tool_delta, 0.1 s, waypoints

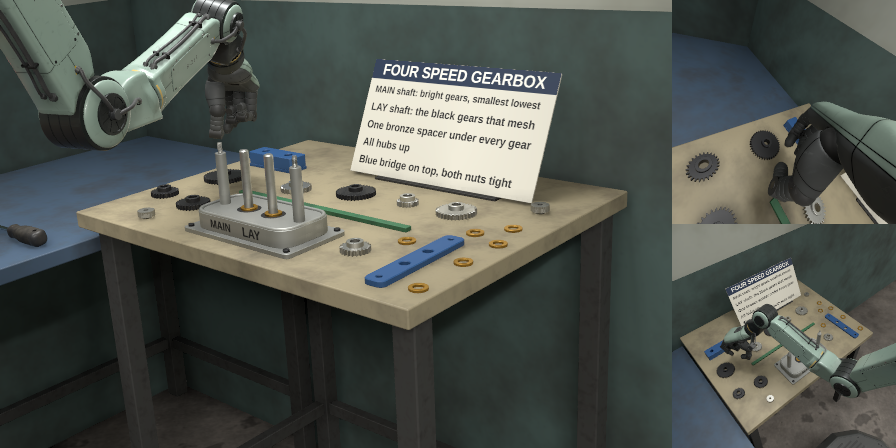R -231 395 1712, -13 99 1, 20 2 98, 17, tips 22 31 129, 23 82 131, 8 53 89, -13 48 80. Base. Camera 494, -2 32 95, 100 6 0

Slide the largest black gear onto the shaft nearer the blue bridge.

R515543541499502493501t500500500i500500500m500500500r500500499 B500500500
